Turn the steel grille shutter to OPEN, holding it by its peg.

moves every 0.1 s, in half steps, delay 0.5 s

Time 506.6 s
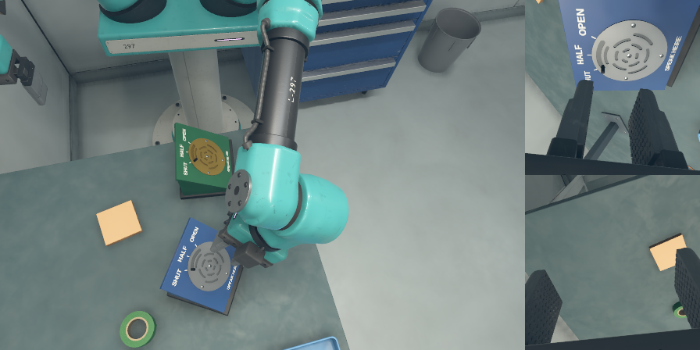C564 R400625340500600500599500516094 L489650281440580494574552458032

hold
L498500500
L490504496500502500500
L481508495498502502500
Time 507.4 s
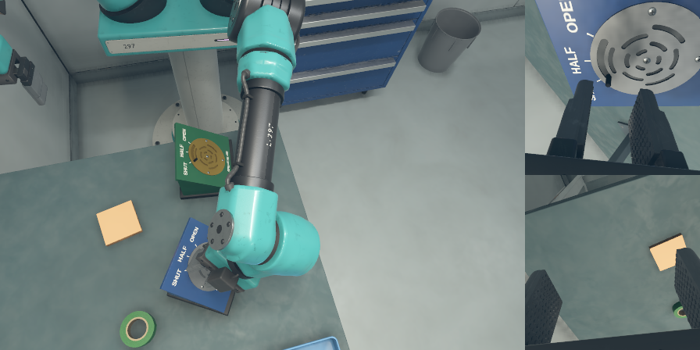C564 R400625340500600500599500516094 L481659276435576495569555453032

hold
hold
hold
L500502500500502500468
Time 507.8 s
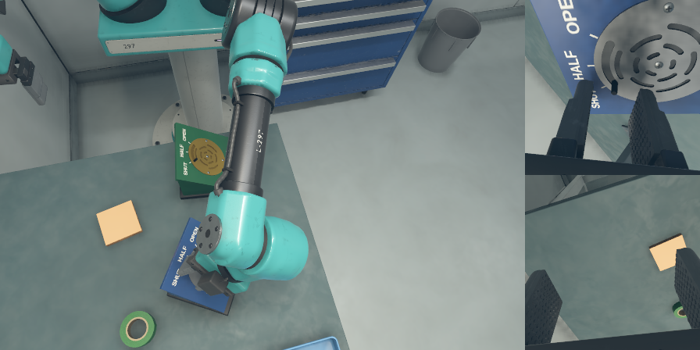C564 R400625340500600500599500516094 L476661275435576495568555452032

hold
hold
hold
hold
hold
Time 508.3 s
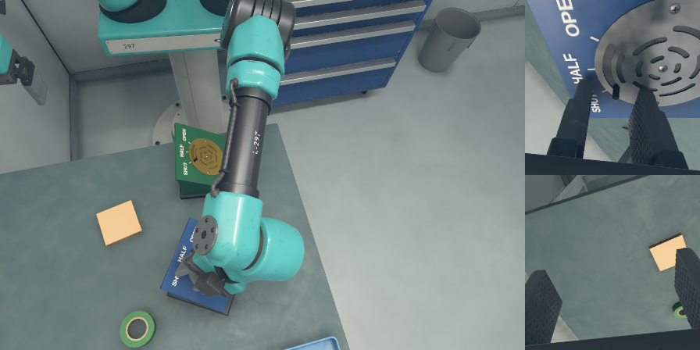C564 R400625340500600500599500516094 L476662275435576495568555452023

L500498502498504500500
L499498504494510501500
L499496508487518504500
L498496512483526505500
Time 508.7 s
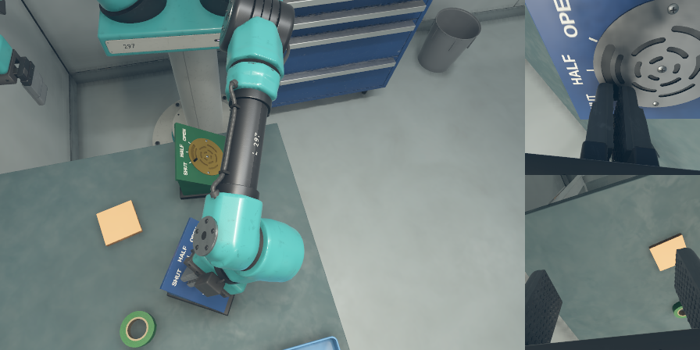C564 R400625340500600500599500516094 L476662275435576495568555452005

L498496514481530507500
L500496514481530507500
L500496514481530505500
L501496516481530505500
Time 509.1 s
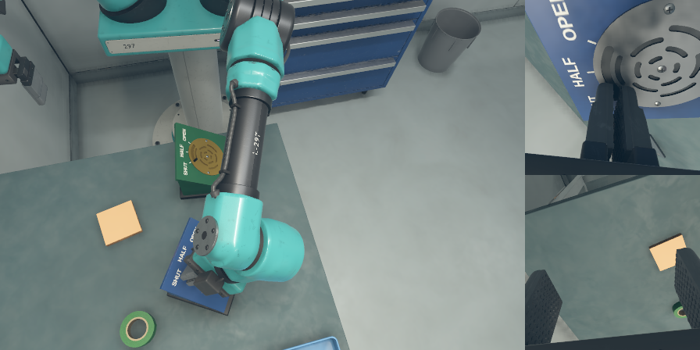C564 R400625340500600500599500516094 L476661277433574496562553442005

L501498516481530507500
L502498514481530507500
L504498515481530505500
L504500513481530505500
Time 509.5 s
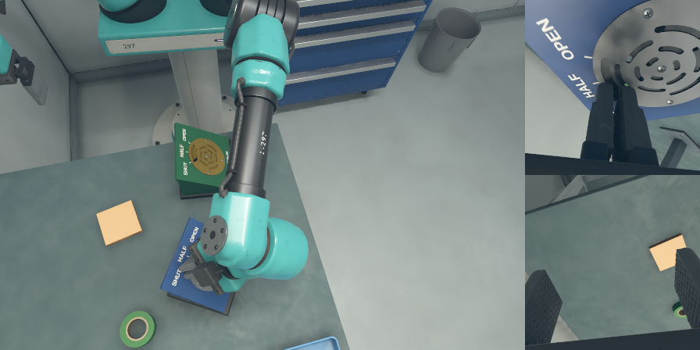C564 R400625340500600500599500516094 L476661279430571501544545422005

L506500513481530505500
L506500513479530507500
L508502513481528507500
L506502511483526505500
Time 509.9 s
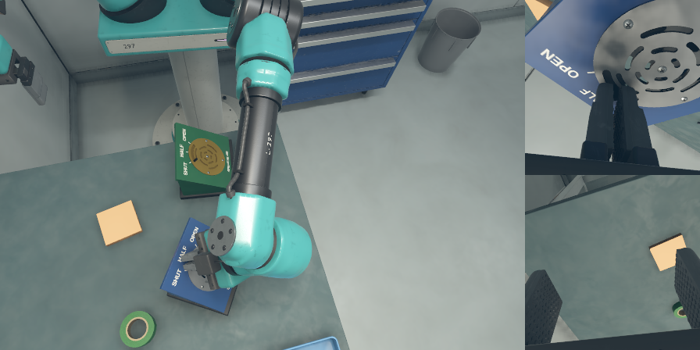C564 R400625340500600500599500516094 L476660282427569506526535410005

L507502509485522504500
L505502507489516502500
L503502505494510501500
hold
